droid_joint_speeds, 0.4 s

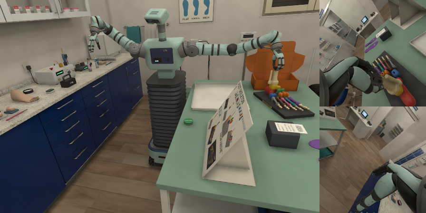R joints 48 129 -19 110 142 -78 42, 392 -400 396, 0 0 -100, 100 0 0, 81, tips 13 -10 103, 18 89 104, 3 90 105. L joints -13 82 59 48 108 -99 -3, 252 807 220, 0 0 -100, -93 -36 0, 29, tips 14 -17 105, 19 -59 105, 3 -60 105. Torso joints 243. Base. Camera 1639 436 600, -86 -27 -44, -27 96 -8

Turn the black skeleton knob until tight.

[-0.01, 0.00, 0.01, 0.00, 0.00, 0.00, 0.01, 0.00, 0.000, 0.000, 0.000, 0.000, 0.000, 0.000, 0.000, 0.000, 0.000, -0.63, 0.01, -0.14, 0.83, -0.89, 0.29, 2.50, 0.55, -0.004, 0.006, 0.000, -0.003, -0.007, 0.000, 0.000, -0.006, 0.000, 0.000, 0.000, 0.000, 0.000]
